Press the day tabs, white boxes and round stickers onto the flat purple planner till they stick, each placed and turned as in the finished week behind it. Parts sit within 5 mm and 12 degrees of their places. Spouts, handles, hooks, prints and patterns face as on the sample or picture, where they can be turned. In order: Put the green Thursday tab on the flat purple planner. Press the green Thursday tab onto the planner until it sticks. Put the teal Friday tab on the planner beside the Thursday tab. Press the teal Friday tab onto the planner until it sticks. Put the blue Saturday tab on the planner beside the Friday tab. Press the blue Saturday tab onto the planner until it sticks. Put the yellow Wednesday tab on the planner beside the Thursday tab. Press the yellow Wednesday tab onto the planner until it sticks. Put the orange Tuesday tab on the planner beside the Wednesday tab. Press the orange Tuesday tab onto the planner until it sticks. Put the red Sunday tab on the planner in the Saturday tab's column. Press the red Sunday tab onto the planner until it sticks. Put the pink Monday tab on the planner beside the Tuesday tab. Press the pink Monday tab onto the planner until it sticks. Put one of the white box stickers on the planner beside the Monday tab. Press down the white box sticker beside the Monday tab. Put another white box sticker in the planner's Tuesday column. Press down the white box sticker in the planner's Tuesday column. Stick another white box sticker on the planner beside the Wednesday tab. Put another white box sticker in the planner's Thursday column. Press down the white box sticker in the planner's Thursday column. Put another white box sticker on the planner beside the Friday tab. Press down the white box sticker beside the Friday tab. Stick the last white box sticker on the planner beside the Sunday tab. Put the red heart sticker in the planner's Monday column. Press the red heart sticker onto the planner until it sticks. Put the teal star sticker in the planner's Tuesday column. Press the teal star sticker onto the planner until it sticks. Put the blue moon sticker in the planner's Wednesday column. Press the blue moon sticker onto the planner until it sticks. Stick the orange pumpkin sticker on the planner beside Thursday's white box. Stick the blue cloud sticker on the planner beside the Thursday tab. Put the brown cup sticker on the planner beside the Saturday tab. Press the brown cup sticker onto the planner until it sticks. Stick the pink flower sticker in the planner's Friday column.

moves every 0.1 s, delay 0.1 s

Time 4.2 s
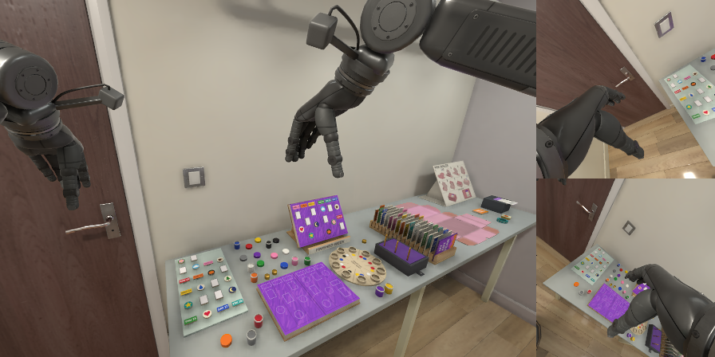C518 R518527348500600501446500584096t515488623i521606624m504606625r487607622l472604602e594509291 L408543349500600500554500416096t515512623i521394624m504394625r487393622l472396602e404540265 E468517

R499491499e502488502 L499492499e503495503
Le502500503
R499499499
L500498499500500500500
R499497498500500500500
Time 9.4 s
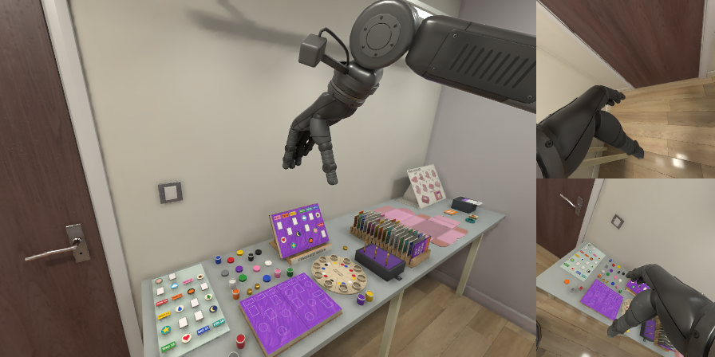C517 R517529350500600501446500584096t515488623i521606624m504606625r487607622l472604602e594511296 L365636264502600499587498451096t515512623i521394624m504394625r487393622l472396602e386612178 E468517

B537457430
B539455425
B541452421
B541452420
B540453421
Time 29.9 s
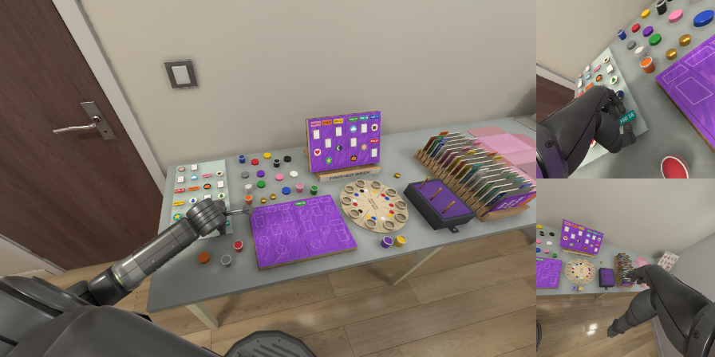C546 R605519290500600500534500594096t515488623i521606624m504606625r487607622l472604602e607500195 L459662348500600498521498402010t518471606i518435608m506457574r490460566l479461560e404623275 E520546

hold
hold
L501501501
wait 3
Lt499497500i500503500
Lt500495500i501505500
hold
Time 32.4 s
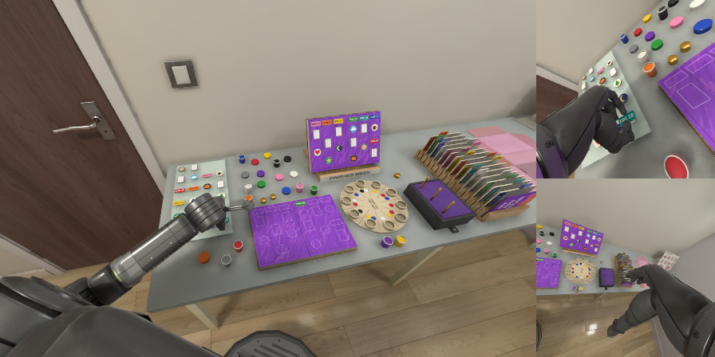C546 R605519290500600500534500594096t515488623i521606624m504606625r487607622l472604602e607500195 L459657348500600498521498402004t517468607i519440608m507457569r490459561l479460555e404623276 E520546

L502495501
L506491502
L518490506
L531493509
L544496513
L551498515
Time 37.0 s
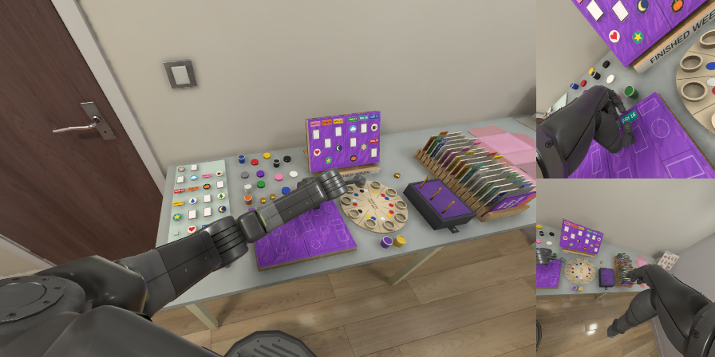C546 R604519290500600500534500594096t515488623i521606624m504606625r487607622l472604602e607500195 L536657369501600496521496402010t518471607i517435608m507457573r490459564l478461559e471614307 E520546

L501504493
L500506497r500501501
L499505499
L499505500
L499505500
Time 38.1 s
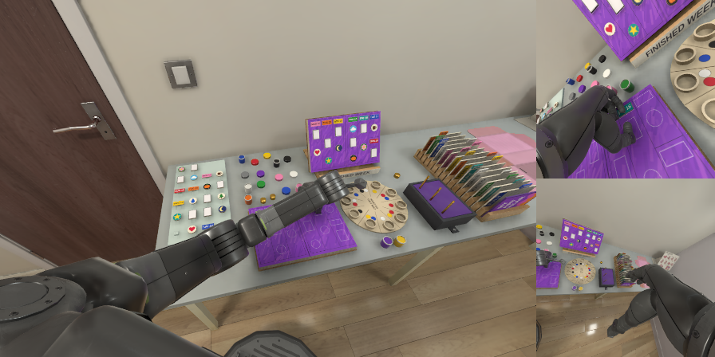C546 R604519290500600500534500594096t515488623i521606624m504606625r487607622l472604602e607500195 L536660365502600492521492403009t518471607i518436606m507457574r490460566l478460559e472616306 E520546

L499494499
L491489498
L477484496500500500500
L461486493i500501499
L450491489501500500500
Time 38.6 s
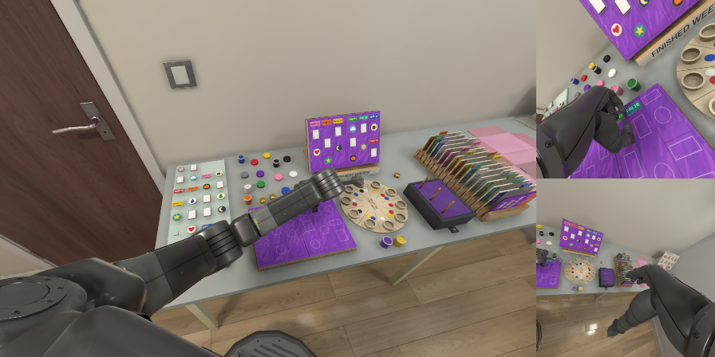C546 R604519290500600500534500594096t515488623i521606624m504606625r487607622l472604602e606500194 L528655363501600492521492403010t518471607i517435609m507457574r490460566l478460559e463618306 E520546

L444496488e447515493
L442499487501500500500e445512491
L442499488e445508489
L442500487501500501500e446505485
L443500488e447502484
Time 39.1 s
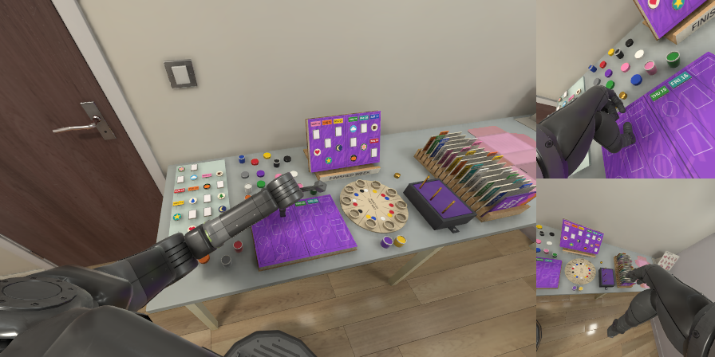C546 R605519290500600500534500594096t515488623i521606624m504606625r487607622l472604602e607500195 L501654357501600494521494402010t518471607i517435608m507457574r490460566l478460559e437624300 E520546

L443500488501500501500e446499482
L442500488e445495481
L442499488501500500500e445490479
L443499488e445485477
L443500488501500500500e445479475
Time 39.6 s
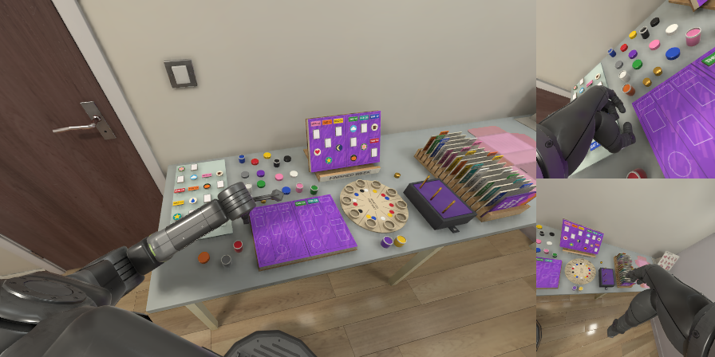C546 R605519289500600500534500594096t515488623i521606624m504606625r487607622l472604602e607500195 L472653351501600496521496402010t518471607i517435608m507457574r490460566l478460559e410620290 E520546

L444501488501500501500
L446503489
L456508491
L467515493501500500500
L482518496
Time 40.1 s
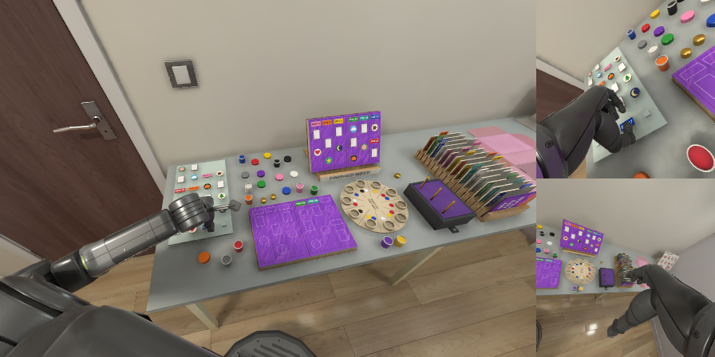C546 R605519290500600500534500594096t515488623i521606624m504606625r487607622l472604602e608500195 L449657346501600498521498402010t518471607i517435608m507457574r490460566l478460559e388608278 E520546

L492516499
L499511501
L501507501
hold
L500500501
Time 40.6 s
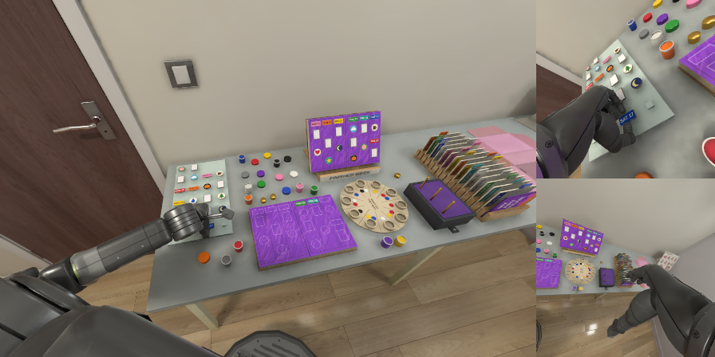C546 R605519290500600500534500594096t515488623i521606624m504606625r487607622l472604602e607500195 L447662346500600499521498402010t518471607i517435608m507457574r490460566l478460559e387608276 E520546

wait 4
L502500501
hold
hold
hold
Lt500497500i500503500
Lt500495500i501505500
Li501505500
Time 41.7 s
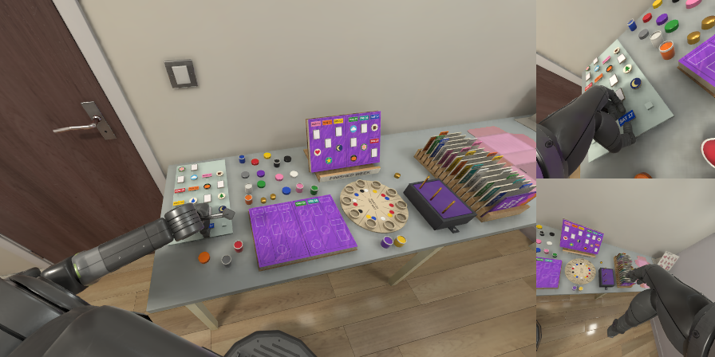C546 R605519290500600500534500594096t515488623i521606624m504606625r487607622l472604602e607500195 L447662346500600499521498402008t518470607i518437608m507457574r490460566l478460559e387609276 E520546

Li501505500
Lt500502499i500503500
Lt500500498i500502498r500500499
Li500502498m500500498r500500497l501500498
Lt500498499i500503498m500500497
Lm500500497r500500497l501500497
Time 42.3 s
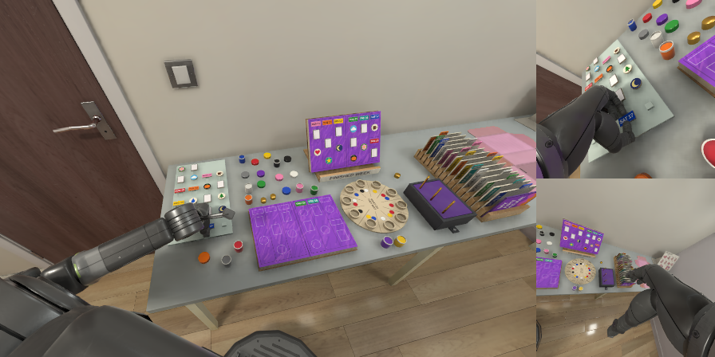C546 R605519290500600500534500594096t515488623i521606624m504606625r487607622l472604602e607500195 L447662346500600498521498402005t517469606i518440608m507457573r490460564l479460558e387609276 E520546

Lm500500497r500499498
L500498501r500499498
L500496501m500499498l500499499
L500492501
L500488501
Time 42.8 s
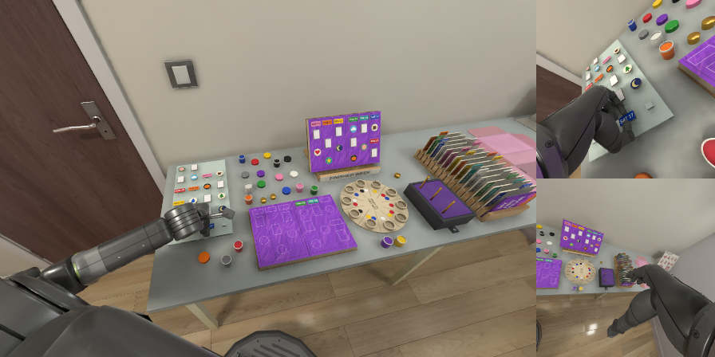C546 R605519289500600500534500594096t515488623i521606624m504606625r487607622l472604602e607500195 L447661346500600498521498402004t518468607i518440608m507456569r490459562l479460555e387608276 E520546

L500488500
L500492500
hold
hold
hold
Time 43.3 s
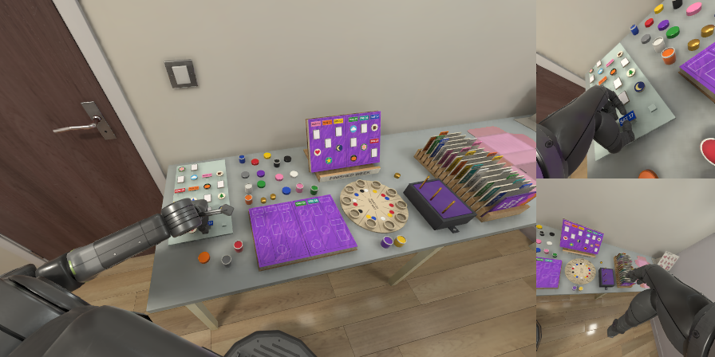C546 R605519290500600500534500594096t515488623i521606624m504606625r487607622l472604602e607500195 L447657346500600499521499402005t518468607i518440608m507456568r490459561l479459555e386607277 E520546

L503495502
L507491503
L519490506
L532493508
L545496512e540526525
L552498514
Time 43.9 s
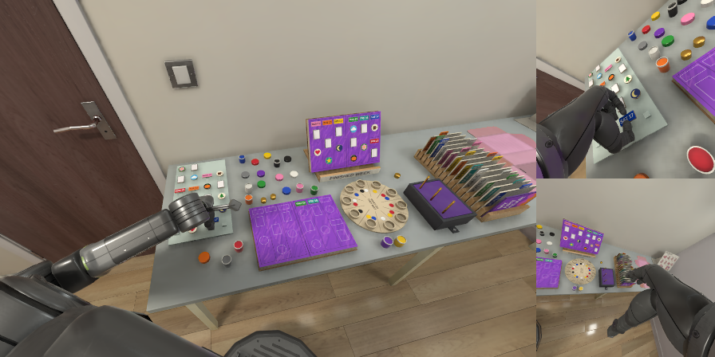C546 R605519290500600500534500594096t515488623i521606624m504606625r487607622l472604602e608500195 L454654348501600499521498402005t518468607i518440608m507456568r490459561l479459555e392612281 E520546

L555499516
L556499515
L555500515
L555500514500500500500
L554500515
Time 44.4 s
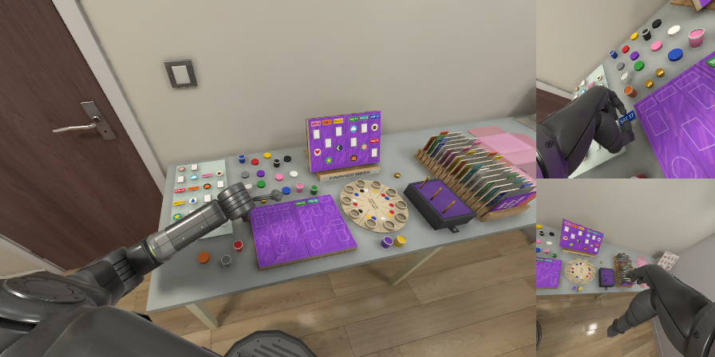C546 R604519289500600500534500594096t515488623i521606624m504606625r487607622l472604602e607500195 L483654355500600498521498402005t518468607i518440608m507456568r490459561l479459555e423624295 E520546

L554499515e552500520
L554499515e551496519
L554499514e551493516
L554500514e552492513
L554500515e552488512
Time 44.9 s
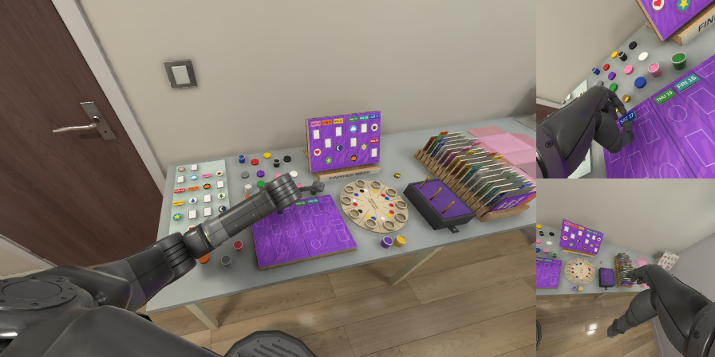C546 R604519289500600500534500594096t515488623i521606624m504606625r487607622l472604602e607500194 L507654362500600498521498402005t518468607i518440608m507456568r490459561l479459555e444623303 E520546

L554500515
L554499515
L551500513
L547501512e544471511
L537506510e534470512
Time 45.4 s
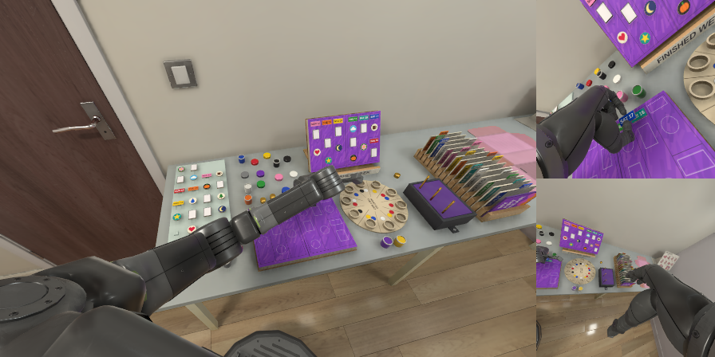C546 R604519290500600500534500594096t515488623i521606624m504606625r487607622l472604602e607500194 L537654370500600498521498402005t518468607i518440608m507456568r490459561l479459555e474611309 E520546

L527509509e527474509
L514512504e516486503
L505510501e507494501
L499507500e500498502
L498503500e499498502
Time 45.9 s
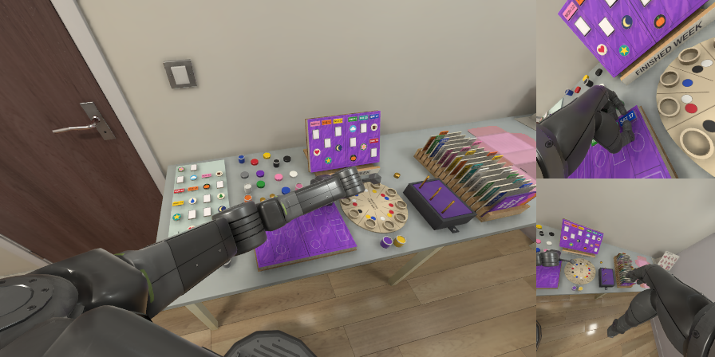C546 R604519290500600500534500594096t515488623i521606624m504606625r487607622l472604602e606500195 L547659372500600498521498402005t518468607i518440608m507456568r490459561l479459555e482604311 E520546

L498501500e499498502
Le500499501
hold
hold
hold
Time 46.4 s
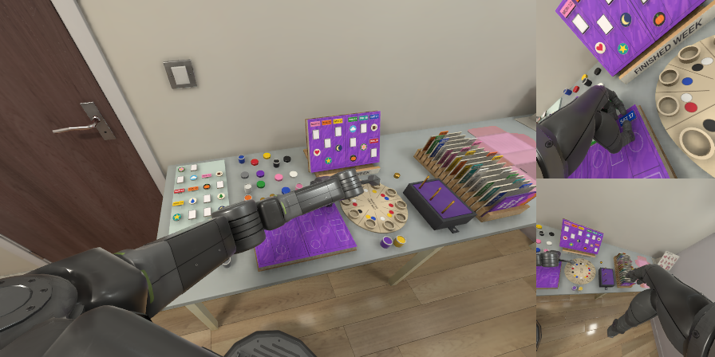C546 R604519290500600500534500594096t515488623i521606624m504606625r487607622l472604602e606500195 L547660372500600498521498402005t518468607i518440608m507456568r490459561l479459555e481604312 E520546

hold
hold
L497499499
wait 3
Li500502500
L499500499t500499500i500501500
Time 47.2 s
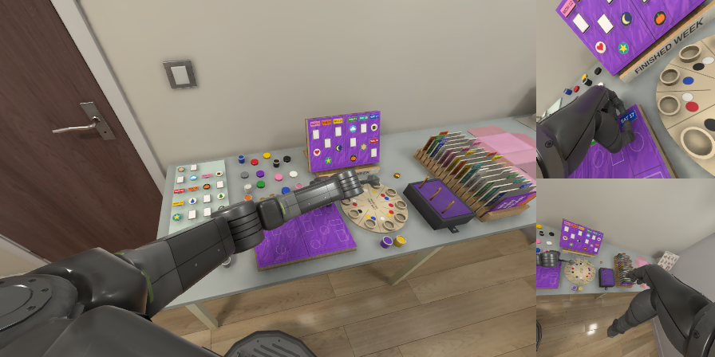C546 R604519290500600500534500594096t515488623i521606624m504606625r487607622l472604602e606500195 L546660372500600498521498402005t518468607i518440608m507456568r490459561l479459555e481604312 E520546

Lt500501500i500499500
L499500500t500502500i500498499e500498503
Lt500504501i499497500
Lt500503500i499496500m500500501r500500501l500500501
Lt500501500m500500503r500500502l500500502
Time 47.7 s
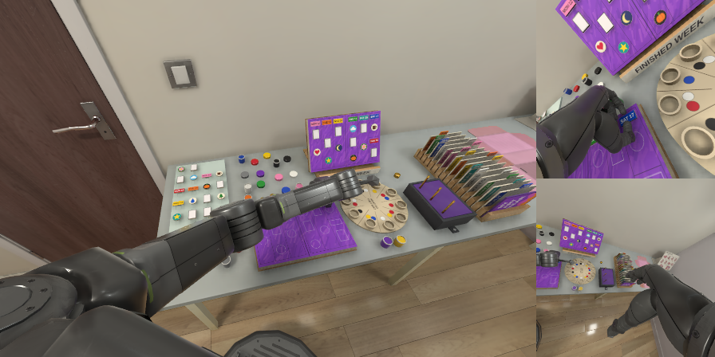C546 R604519290500600500534500594096t515488623i521606624m504606625r487607622l472604602e606500195 L546660372500600498521498402008t518471607i518438608m507456568r490459561l479459555e480603313 E520546

Lm500501504l500501503
Lm500501504r500500502
Lr500500502l501501502
Lm500500502r500500502
hold
Lr500500501l500500501e500496503
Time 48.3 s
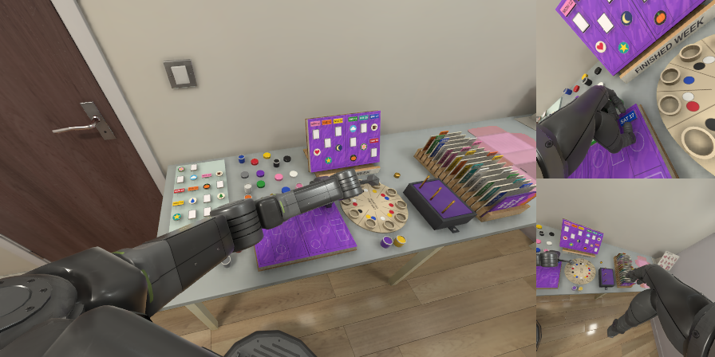C546 R604519290500600500534500594096t515488623i521606624m504606625r487607622l472604602e606500195 L546660372500600498521498402009t518471607i517435608m507457573r490459565l479461559e480603313 E520546

L499498499
L499495500e498494506
L499492499499500500500e498493506
L499491497497500499500e497492508
L501494489494500499500e497494506
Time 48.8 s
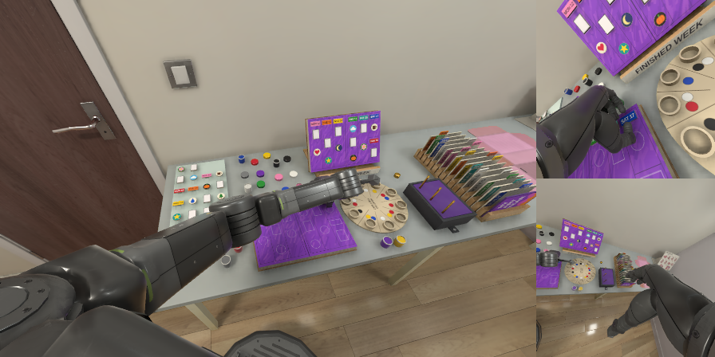C546 R604519290500600500534500594096t515488623i521606624m504606625r487607622l472604602e607500194 L546658372500600498521498402010t518471607i517435608m507457574r490459566l479461560e479601315 E520546

L501498486494500499500e497496505
L501501489e498497503
L499504495e499497502
L499505498e501497501
L499505500e501497501
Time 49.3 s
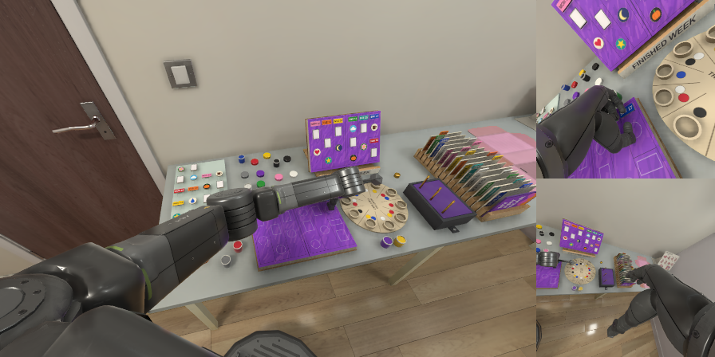C546 R604519290500600500534500594096t515488623i521606624m504606625r487607622l472604602e607500195 L547659367501600491521491403010t518471607i517435608m507457574r490459566l479461560e478599317 E520546

L500504500e501497501
L499505500e501498501
Li500499501
hold
hold
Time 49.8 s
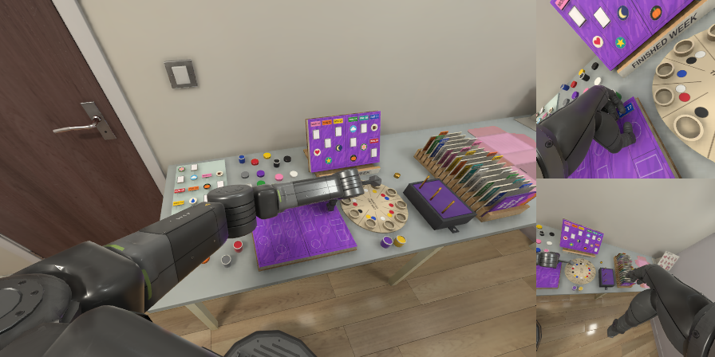C546 R604519290500600500534500594096t515488623i521606624m504606625r487607622l472604602e607500195 L547659368501600492521492403009t518471607i518437606m507457574r490459566l479461560e478598318 E520546

L499497499i499498503
L496491499i499497503
L483485500
L467484500i500500499
L450489501
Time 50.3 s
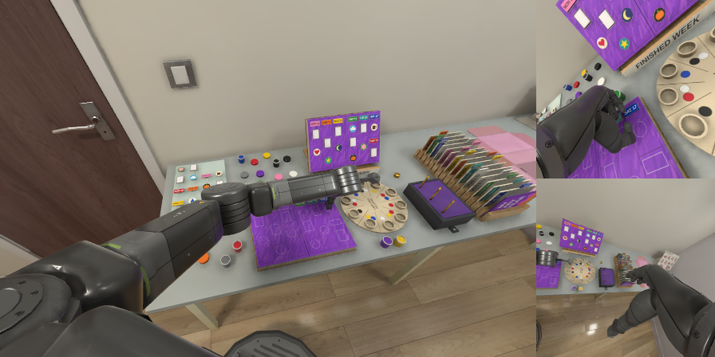C546 R604519290500600500534500594096t515488623i521606624m504606625r487607622l472604602e606500194 L541655367501600492521492403010t518471607i517434609m507457574r490459566l479461560e470598321 E520546

L442495500500500500500e441506510
L439498501501500500500e440504507
L440499500e440502503
L440499500e442501498
L440499501500500500500e443498495
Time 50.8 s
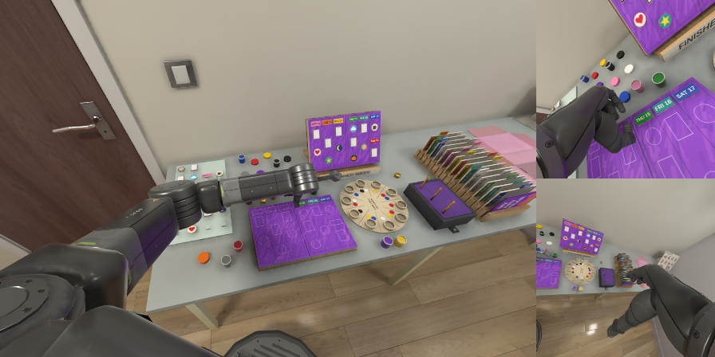C546 R604519289500600500534500594096t515488623i521606624m504606625r487607622l472604602e607500194 L513654368502600493521493402010t518471607i517435608m507457574r490459566l479461560e441601323 E520546

L439499501501500500500e443494492
L438500501e444492490
L439499501501500501500e446489487
L439500501e448487484
L439499501e450484482
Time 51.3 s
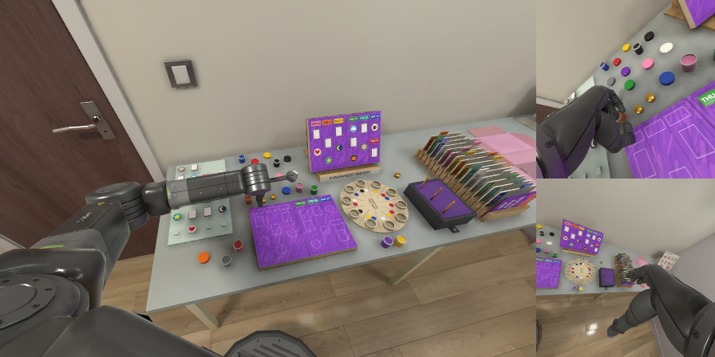C546 R605519289500600500534500594096t515488623i521606624m504606625r487607622l472604602e607500194 L483654368501600495521495402010t518471607i517435608m507457574r490459566l479461560e413596317 E520546

L439500501501500500500e451481480
L440500501
L440499501
L440499501501500500500
L440499501
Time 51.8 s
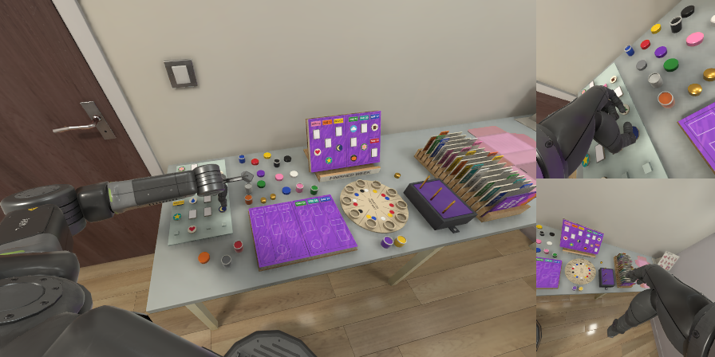C546 R605519289500600500534500594096t515488623i521606624m504606625r487607622l472604602e607500194 L455653369501600496521496402010t518471607i517435608m507457574r490459566l479461560e395588309 E520546

L441499501
L440499502501499501500
L442501501
L447504501501500500500
L458511501
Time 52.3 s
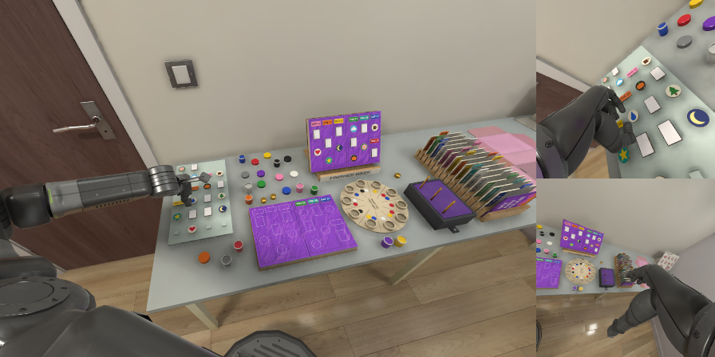C546 R605519289500600500534500594096t515488623i521606624m504606625r487607622l472604602e608500195 L423654369500600498521498402010t518471607i517435608m507457574r490459566l479461560e378573295 E520546

L471517500
L486518500
L495514501
L501508501
L502504500
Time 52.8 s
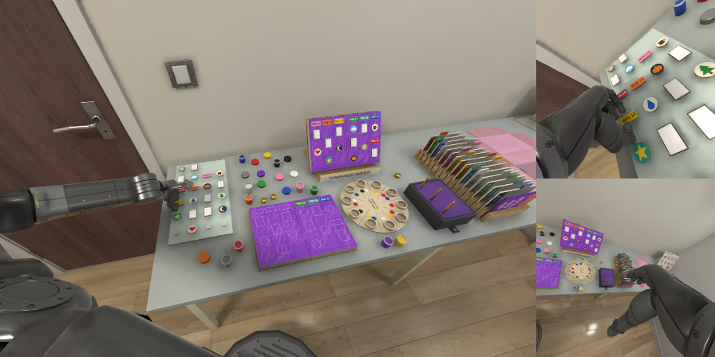C546 R605519289500600500534500594096t515488623i521606624m504606625r487607622l472604602e608500195 L415661369501600498521498402010t518471607i517435608m507457574r490459566l479461560e377573293 E520546

L501501500
hold
hold
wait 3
L503499501
hold
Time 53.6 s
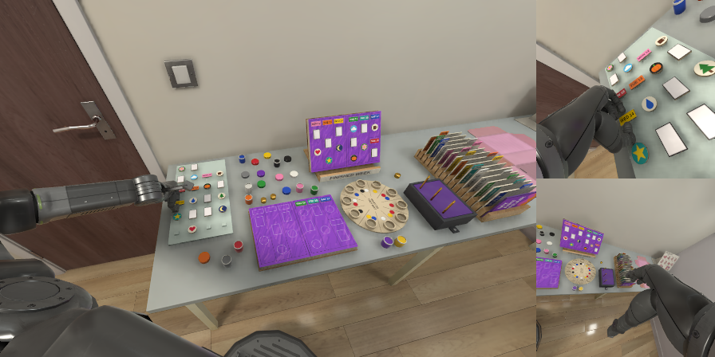C546 R605519289500600500534500594096t515488623i521606624m504606625r487607622l472604602e608500195 L416662369500600498521498402010t518471607i517435608m507457574r490459566l479461560e377573293 E520546

hold
hold
L502499500t500496500i501504500
Lt500495500i501505500
L502499501
Li500505500
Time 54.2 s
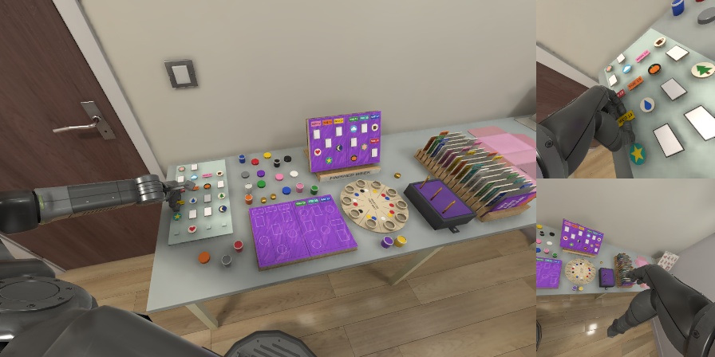C546 R605519289500600500534500594096t515488623i521606624m504606625r487607622l472604602e608500195 L416662370500600498521498402005t518468607i518439608m507457574r490459566l479461560e378573294 E520546

Lt500502499i500501500
Lt500500498i500502499m500500499r500500499l500500499
L501500500m500500497r500500497l500500497
Lt500498499i500503499
Lm500500497r500500497
Lm500500497r500499498l501499498
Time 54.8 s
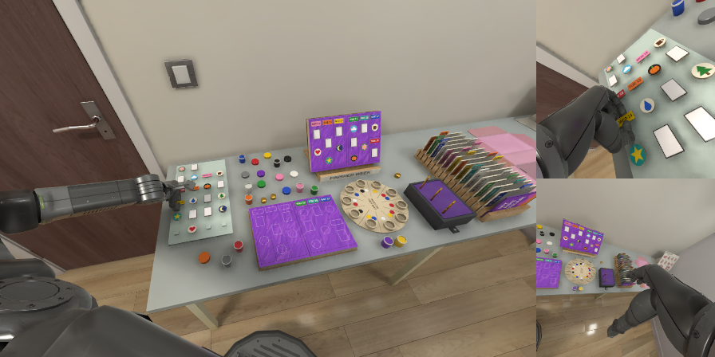C546 R605519289500600500534500594096t515488623i521606624m504606625r487607622l472604602e608500195 L417662370500600498521498402004t518468606i518440608m507457571r490460563l478461557e378573294 E520546

Lr500499498
hold
hold
L501498500
L501495500
L500492501
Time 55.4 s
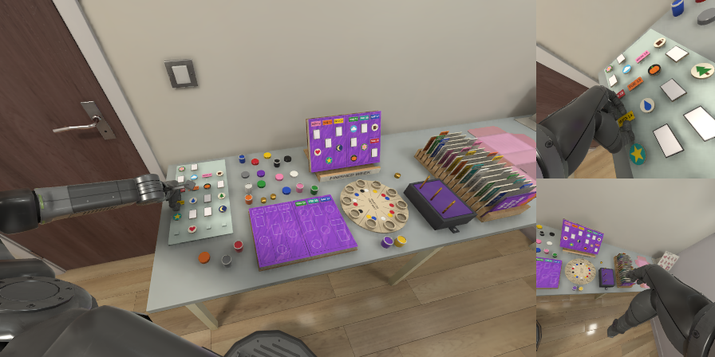C546 R605519289500600500534500594096t515488623i521606624m504606625r487607622l472604602e608500195 L417661369501600498521498402004t518468606i518440608m507457569r490459561l479460555e377573293 E520546

L500489501
L501488500
L501491500
hold
hold
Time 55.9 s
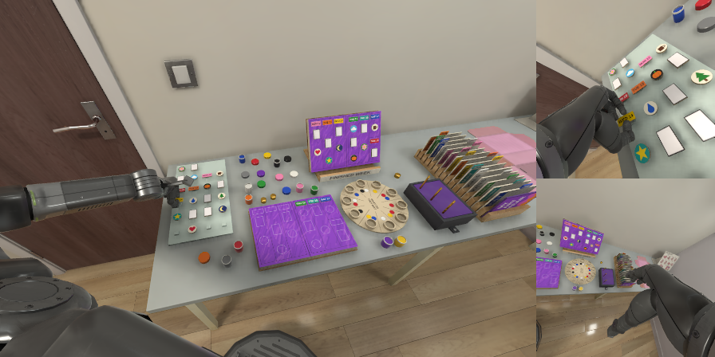C546 R605519289500600500534500594096t515488623i521606624m504606625r487607622l472604602e608500195 L417657370501600498521498402004t518468606i518440608m507457569r490459561l479460555e377571293 E520546

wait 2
L503495500
L508490500
L520489499
L534492498e508508511
L547496498
